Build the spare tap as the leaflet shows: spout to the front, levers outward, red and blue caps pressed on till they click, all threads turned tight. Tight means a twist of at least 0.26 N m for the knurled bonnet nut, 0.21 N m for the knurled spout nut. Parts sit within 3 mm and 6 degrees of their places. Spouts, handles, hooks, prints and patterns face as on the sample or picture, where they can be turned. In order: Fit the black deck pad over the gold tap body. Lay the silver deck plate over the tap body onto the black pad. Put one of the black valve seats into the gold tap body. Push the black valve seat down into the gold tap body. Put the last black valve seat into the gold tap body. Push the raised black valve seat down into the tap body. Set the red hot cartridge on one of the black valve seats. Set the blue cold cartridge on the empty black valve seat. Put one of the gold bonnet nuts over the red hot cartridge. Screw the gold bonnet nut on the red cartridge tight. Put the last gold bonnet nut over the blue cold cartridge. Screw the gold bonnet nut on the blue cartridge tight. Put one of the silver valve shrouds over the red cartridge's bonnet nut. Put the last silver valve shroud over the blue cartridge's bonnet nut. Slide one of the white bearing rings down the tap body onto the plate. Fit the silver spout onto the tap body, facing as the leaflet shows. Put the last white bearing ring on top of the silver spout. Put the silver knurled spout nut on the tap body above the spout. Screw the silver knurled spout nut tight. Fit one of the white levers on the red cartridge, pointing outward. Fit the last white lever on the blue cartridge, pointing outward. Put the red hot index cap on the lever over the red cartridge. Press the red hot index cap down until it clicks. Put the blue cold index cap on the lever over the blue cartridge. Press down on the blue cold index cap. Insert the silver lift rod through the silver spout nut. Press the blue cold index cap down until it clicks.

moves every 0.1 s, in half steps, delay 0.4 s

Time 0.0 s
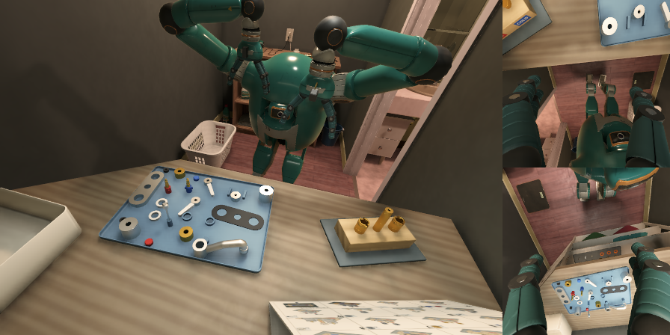C538 R505574456501600499591499460126t500425646i512574647m488574647e438531485 L550581398500600501408500540126t500575645i512426647m488426647e623536407

hold
R501492502e499508487 L501492502e499510491
R502474503498500501500e500516467 L502472503498500501500e494518480
R501458502497500502500e502510463 L501454502e490512480
R501452502e508500471 L501450502498500501500e486502485
R501456502e509496480 L501456502e484500489
R499468498502500499500e508500483 L499470498e481506493
R498488494503500498500e505514485 L497494495503500498500e483516492
R498502494e501518487 L497508495e488520493
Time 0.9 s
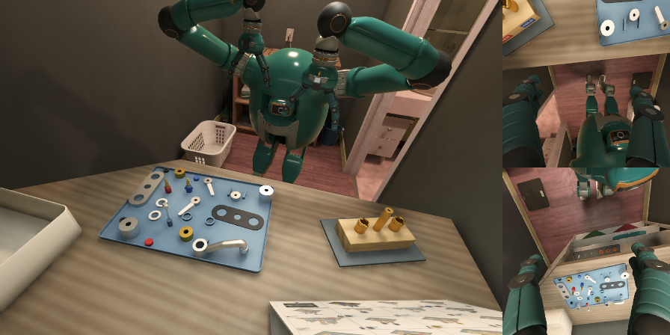C538 R506567457500600498591499460126t500425646i512574647m488574647e438532479 L550573399500600500408500540126t500575645i512426647m488426647e622538404

R498508497
hold
R501496502
hold
B502498499
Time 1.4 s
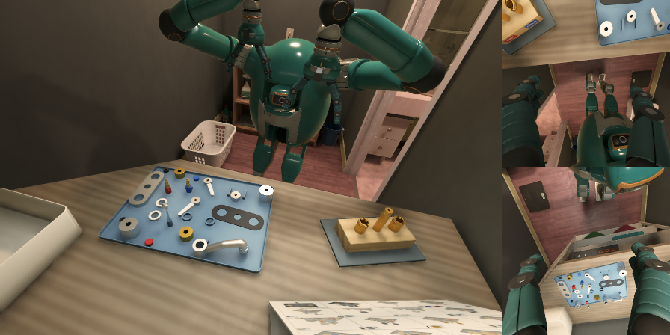C538 R505563456501600500591499459126t500425646i512574647m488574647e440534475 L550569398500600501408500540126t500575645i512426647m488426647e618541402

B507494497
B514489494
B520483491
B526477488
B532473486
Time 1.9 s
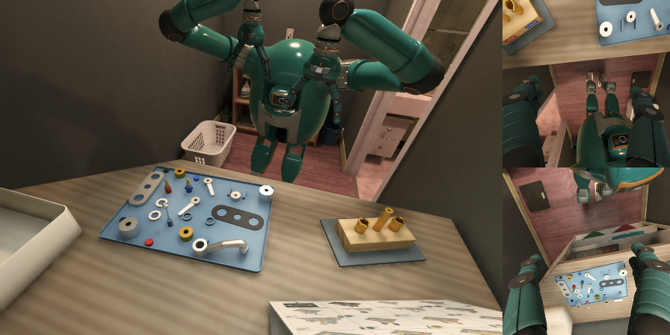C538 R505562456501600499591499459126t500425646i512574647m488574647e439534475 L549569398500600501408500540126t500575645i512426647m488426647e618542401

B536470485
B539467483
B541465482
B542463481
B542463481
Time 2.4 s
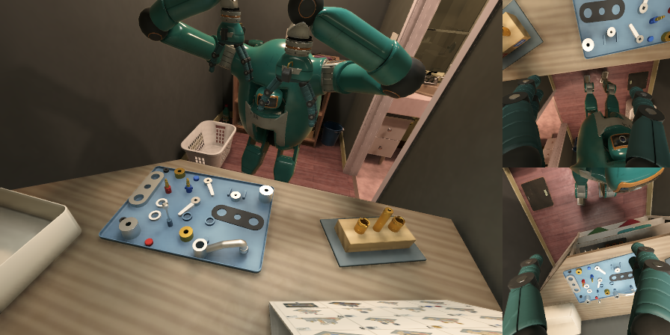C538 R486562451501600499590499455126t500425646i512574647m488574647e424534472 L528569391500600500410500544126t500575645i512426647m488426647e599541392

B541465482
B539467483
B535470484
B531474486
B526478489
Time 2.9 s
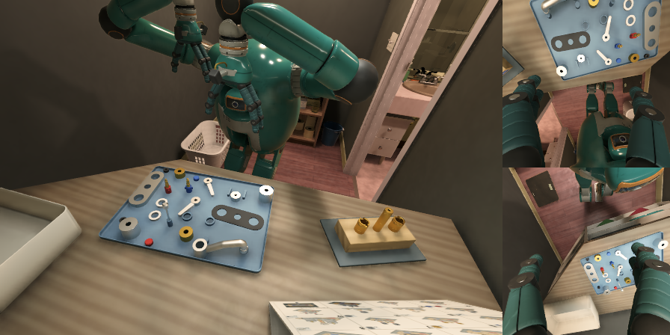C538 R454563443501600499586499449126t500425646i512574647m488574647e394534469 L492569381500600501413500550126t500575645i512426647m488426647e564541377

B520483491
B513489494
B507494497
hold
hold
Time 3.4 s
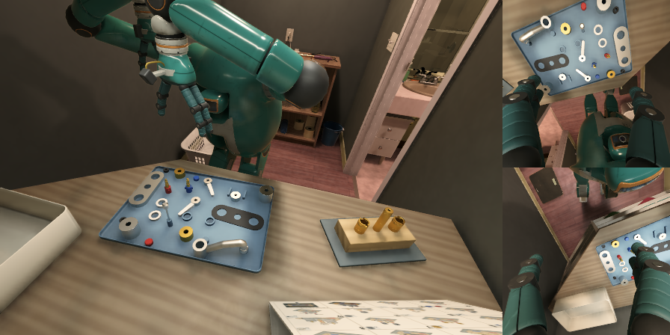C538 R430563439501600499583498445126t500425646i512574647m488574647e370534468 L464569374501600501416500555126t500575645i512426647m488426647e534541367

hold
hold
hold
hold
hold
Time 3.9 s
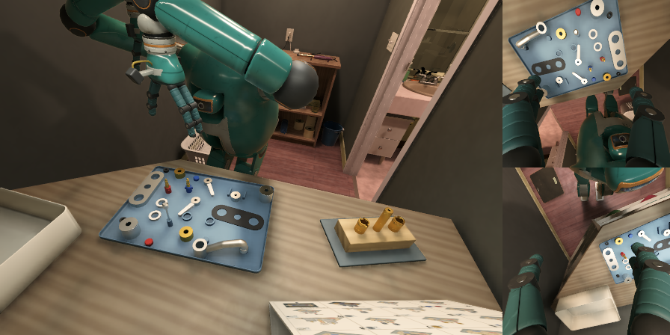C538 R427562438501600499583499444126t500425646i512574647m488574647e365534468 L461569374500600501417500555126t500575645i512426647m488426647e528541365

hold
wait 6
R483500511e487494528 L511502495500510500500t500495500i500505500m500505500e515494502
R463500524e474486559 L527508490500522500500t500488500i500512500m500512500e539488506
R446500537e467478593 L537526488500530500500t500488500i500512500m500512500e555490508
R435500547e466478614 L544548486500536500500t500490500i500511500m500511500e562498508
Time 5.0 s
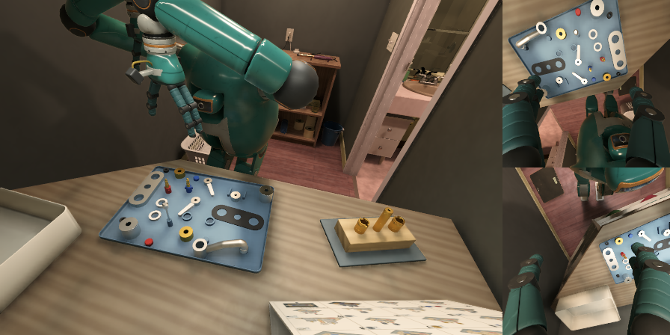C538 R427563438501600499583499444126t500425646i512574647m488574647e365534468 L461569374500600501417500555126t500575645i512426647m488426647e528541365

R425500553e468496618 L545560485500538500500t500493500i500511500m500511500e563502509
R420500553e472516608 L544562484500538500500t500495500i500511500m500511500
R425500550 L544558484500538500500t500495500i500511500m500511500
R436498541 L544560484499538498500t500494500i500511498m500511498
R453498530 L546560483499536498500t500492499i500511493m500511493
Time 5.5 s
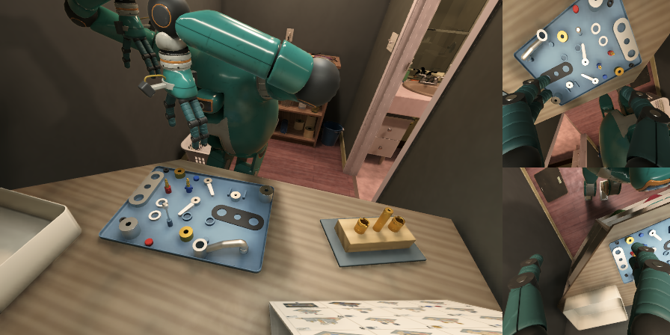C538 R414563447501600499583498444126t500425646i512574647m488574647e359530487 L469576371500600501433500574103t500561646i512441647m488441647e539540366

R466500522 L546560483500536500500t500492499i500512488m500512488
R483500511 L544560484500538500500t500491498i500505493m500505493
R495500503 L544560484500538500500t500491495i500504494m500504494
L545560485500538500500t500491492
L545560485500538500500i500501498
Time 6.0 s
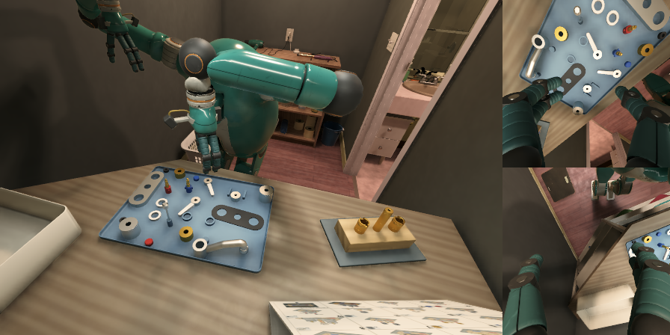C538 R397562459501600499583499444126t500425646i512574647m488574647e354535511 L481593366501600500463500593075t500551646i512459643m488459643e554546368

L546560483500538500500t500496493
L544560484499538498500t500497499i500501500m500501500
L542560485499536498500t500497501i500504499m500503499
L536558486500534500500t500499499i500500499m500499500
L525548491500528500500t500500497i500499500
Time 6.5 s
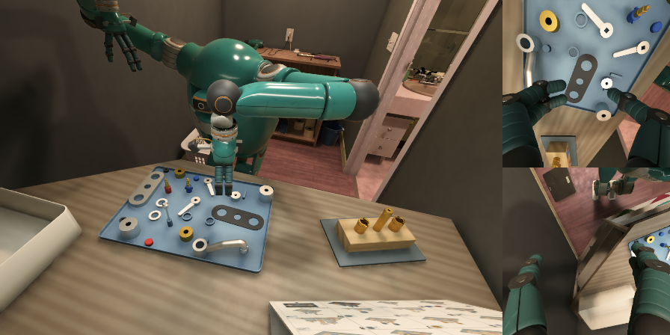C538 R395563460501600499583499444126t500425646i512574647m488574647e354535514 L493610362500600501498499600056t500539637i512465635m488466635e567550373

L514538496498518501500
L503522498498510501500
hold
hold
hold
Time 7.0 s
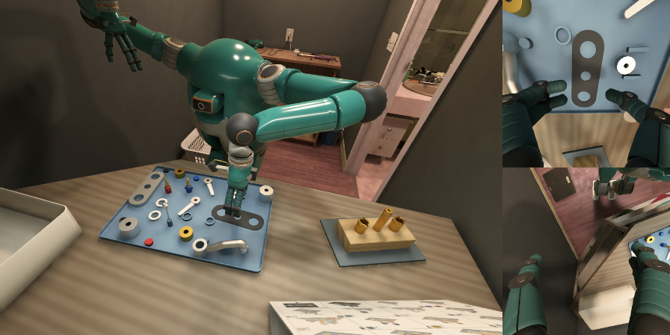C538 R395563460500600499583499444126t500425646i512574647m488574647e354535514 L503624359500600500528500596053t500536634i512466634m488465634e574553377

hold
L497518499500498500500
L493536500
L493546500
L494548499
L497540499
L500528500
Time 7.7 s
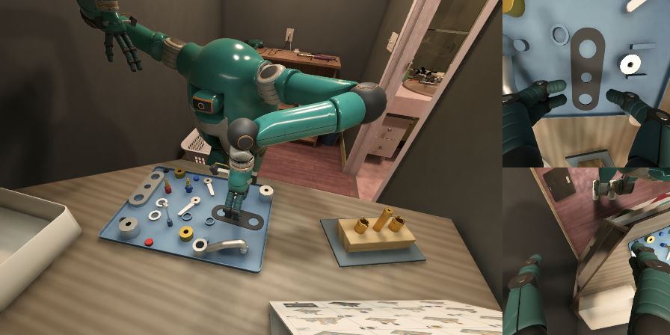C538 R395562460500600499583499444126t500425646i512574647m488574647e354535514 L503628358500600500530501595054t500536634i512465634m488465634e574554377

L501514502500500500500
hold
hold
L500508500t500500502
hold
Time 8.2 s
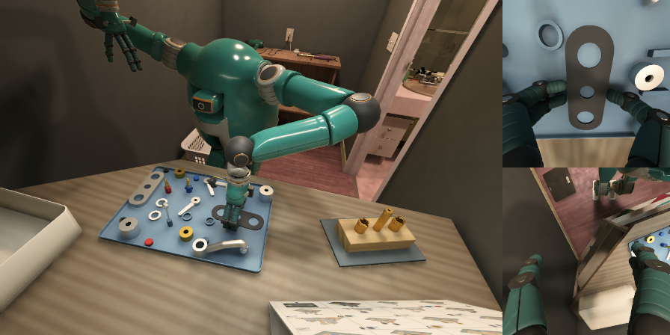C538 R395562460500600499583499444126t500425646i512574647m488574647e354535514 L501638358500600500529500596054t500536633i512465634m488465634e572559375

hold
L500506500t500498499i500502498m500503498
Lt500498500i500502500m500502500
Lt500496499i500503499m500504499
Lt500496500
hold
L500502500t500497500i500502500
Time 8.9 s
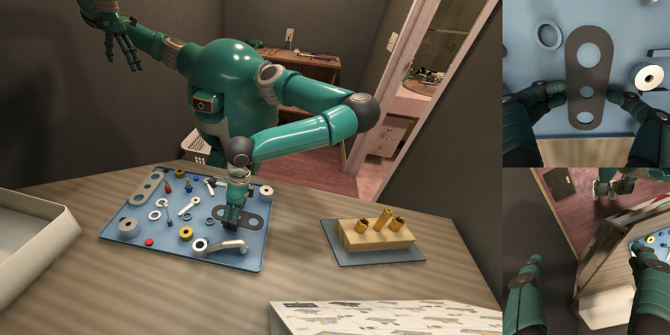C538 R395563460501600499583499444126t500425646i512574647m488574647e354535514 L501638358500600500529500596054t500536632i512465634m488465634e572559375

L500500500
L500496500
L500492500
L500486500t500497499i500502499m500502499
L500482500t500498499
L500478500
L500476500t500498499
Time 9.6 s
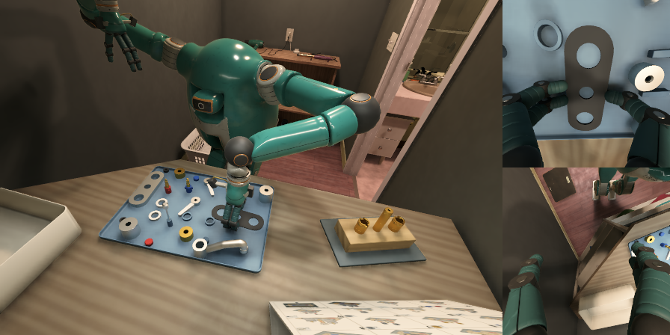C538 R395563460500600499583499444126t500425646i512574647m488574647e354535514 L501638358500600500529500596048t500533632i512468633m488468633e572559375

L500484500
hold
hold
hold
hold
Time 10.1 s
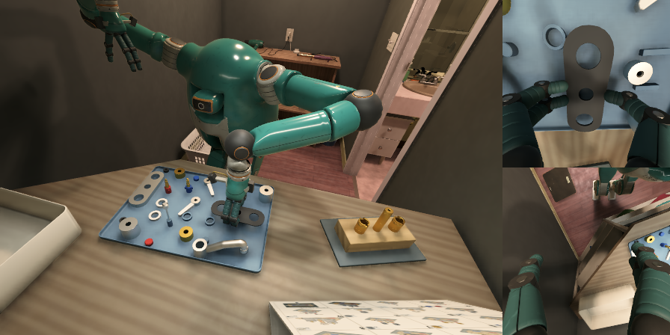C538 R395562460500600499583499444126t500425646i512574647m488574647e354535514 L501633358500600500529500596048t500533631i512468633m488468633e573557376

L500492500i500501499m500501499
L500486500
L500490500t500499499
L500496500t500499500m500501500
hold
Li500501500
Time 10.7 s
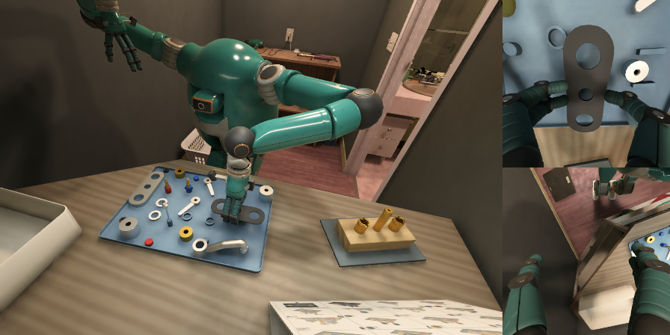C538 R395563459500600499583499444126t500425646i512574647m488574647e354535514 L501631358500600500529500596048t500533631i512468633m488468633e573556376

L500498500
L500478500m500500499
L500456500t500499499
L501446502500498500500
L503446501500492500500i500500499m500501500
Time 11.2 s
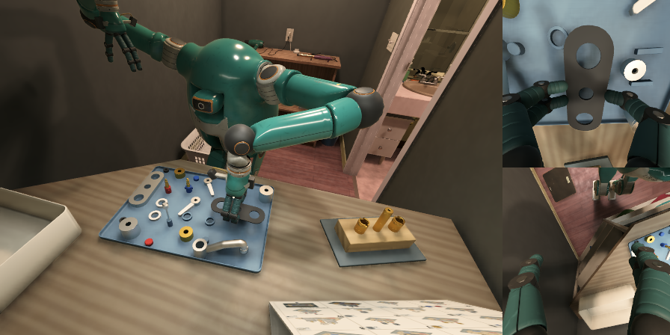C538 R395563460500600499583499444126t500425646i512574647m488574647e354535514 L501630358500600500529500596049t500533631i512468632m488468633e573556376

L509452499500480500500
L515460497500468500500
L526470495502462499500i500501500
L533480496503462501500
L539486494501462502500
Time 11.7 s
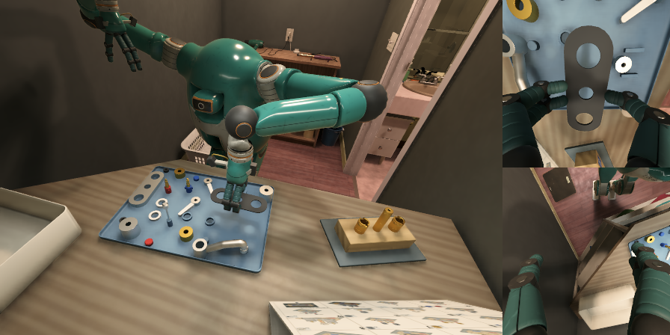C538 R395563460500600499583499444126t500425646i512574647m488574647e354535514 L502618358500600500525500597049t500533631i512468632m488467632e574552378

L541490493500460500500
L540492496500462500500
L540492496500462500500
L542492495500462500500
L541492493500462500500
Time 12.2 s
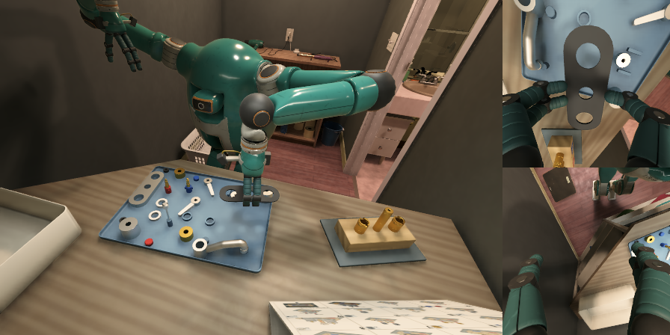C538 R395563459501600499583499444126t500425646i512574647m488574647e354535514 L510611357500600500490500599049t500533631i512467632m488467632e579547383

L541492493500462500500
L542492495500462500500
L540492496500462500500
L540492496500460500500
L542492495500462500500
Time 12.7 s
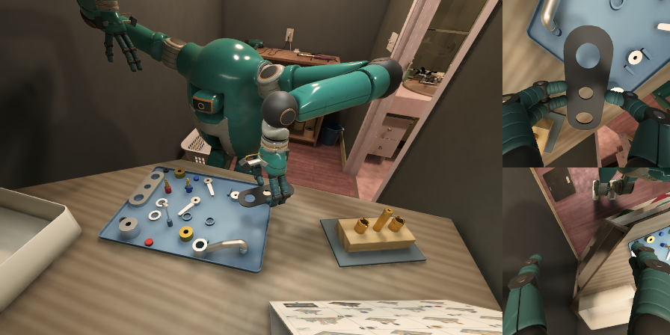C538 R395563460501600499583499444126t500425646i512574647m488574647e354535514 L521609355499600500455499589049t500533631i512467632m488467632e586542391

L541492493500462500500e515492526
L541490493500462500500
L541490493500462500500
L542492495502462499500
L540492496502462499500
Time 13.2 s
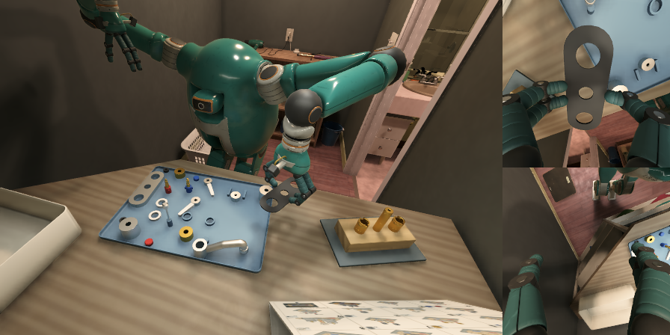C538 R395563460501600499583499444126t500425646i512574647m488574647e354535514 L532607354499600500426499567049t500533631i512467632m488467632e590538400

L540492496500462500500
L542492495500462500500
L542492495500462500500
L539492494500462500500
L539492494500462500500
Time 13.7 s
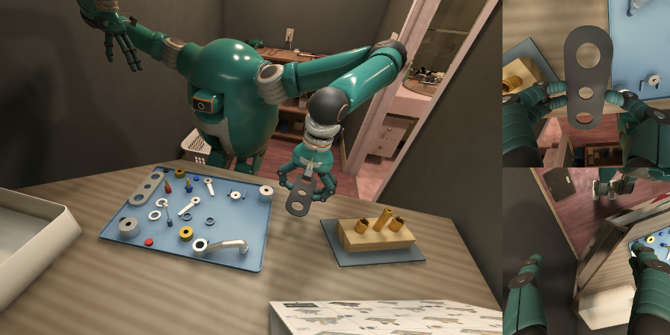C538 R395563460501600499583499444126t500425646i512574647m488574647e354535514 L543605352499600501407499536049t500533631i512467632m488467632e593535407

L540490496500462500500e506496517
L542490495500460500500
L541492493500462500500
L542494495502462499500
L540492496500462500500
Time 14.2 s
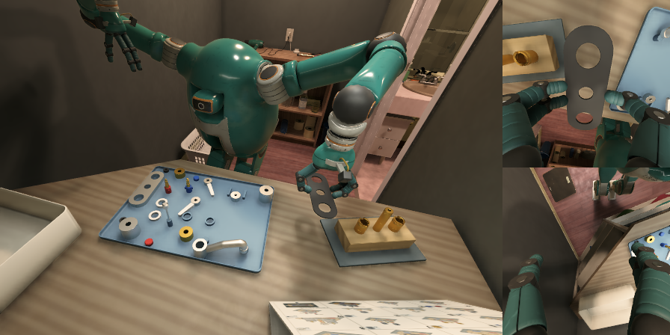C538 R395563460501600499583499444126t500425646i512574647m488574647e354535514 L554602351499600501400499500049t500533631i512467632m488467632e594532413

L539490494500462500500
L541490493500462500500
L542492495500462500500
L540492496500462500500
L540492496502462499500
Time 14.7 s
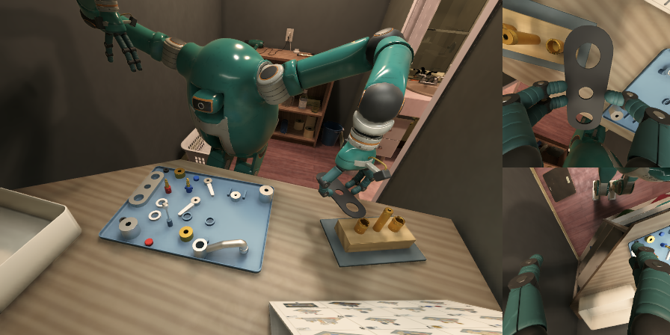C538 R395563459501600499583499444126t500425646i512574647m488574647e354535514 L566600349499600501407499464049t500533631i512467632m488467632e595530417

L541492493502462499500e502502503
L541492493500462500500
L539492494500462500500
L540490496502462499500
L542490495501462497500
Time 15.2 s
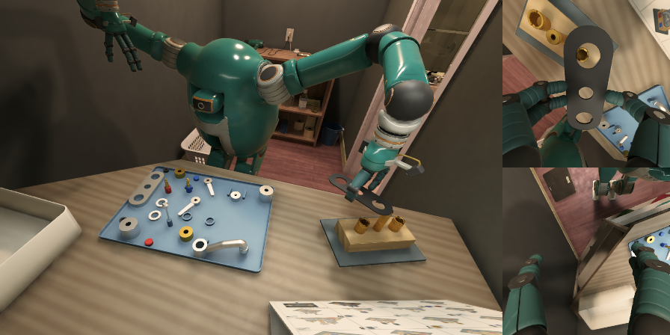C538 R395563460501600499583499444126t500425646i512574647m488574647e354535514 L577598348499600501426500433049t500533631i512467632m488467632e595528419

L542492495499462498500
L540492496500460500500
L539492494500460500500
L537492495500464500500
L524494497500480500500
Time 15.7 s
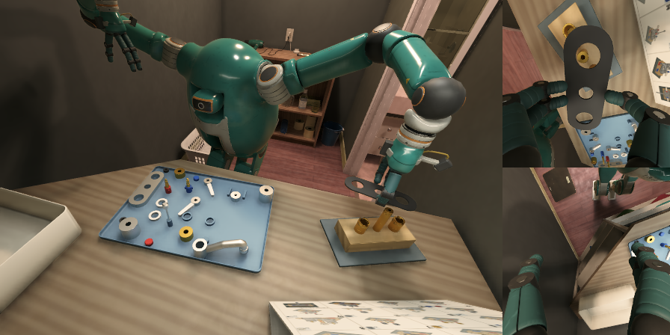C538 R395563460501600499583499444126t500425646i512574647m488574647e354535514 L588595346499600501455501411049t500533631i512467632m488467632e595528419

hold
hold
hold
L515506497500484500500
L530512495500466500500
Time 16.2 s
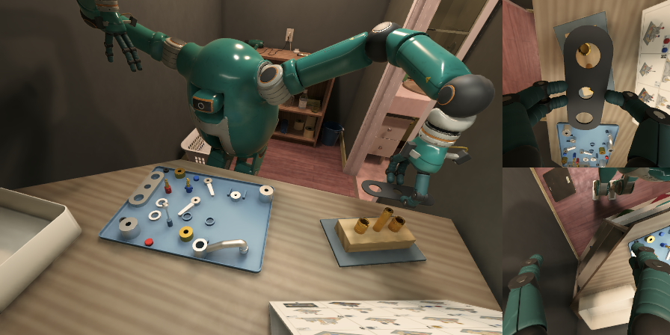C538 R395563460500600499583499444126t500425646i512574647m488574647e354535514 L596594345498600501482501402049t500533631i512467632m488467632e594527419

L528524496502462499500
L515532497502466499500e502510492
L506534498500480500500
L502530499
L500518500
L498506501500500500500
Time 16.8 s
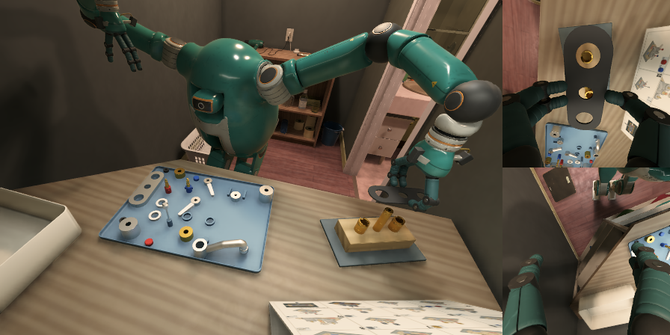C538 R395563460500600499583499444126t500425646i512574647m488574647e354535514 L601596344498600501501501400049t500533631i512467632m488467632e594527417

hold
hold
hold
hold
hold
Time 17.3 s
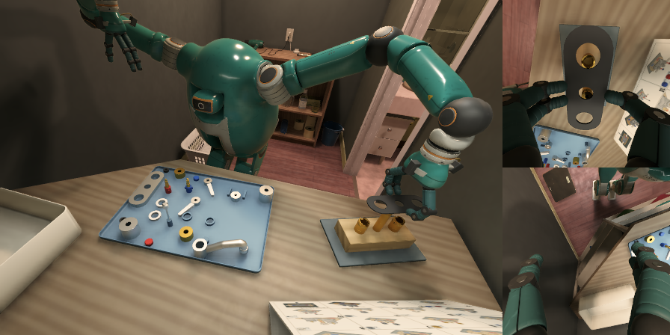C538 R395563460500600499583499444126t500425646i512574647m488574647e354535514 L602603344498600502510502400049t500533631i512467632m488467632e594529416

L493508497500498500500
L485516495
L481518496500498500500
L483514496500498500500
L491508497
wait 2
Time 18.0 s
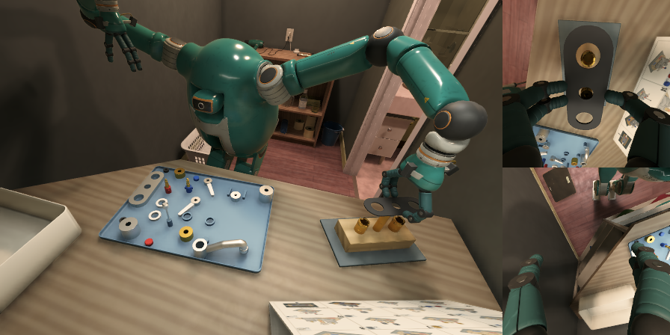C538 R395563460500600499583499444126t500425646i512574647m488574647e354535514 L600605343498600501511502401049t500533631i512467632m488467632e594529416

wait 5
L498502501
L498504501
L498506501
L497506499
L497504499
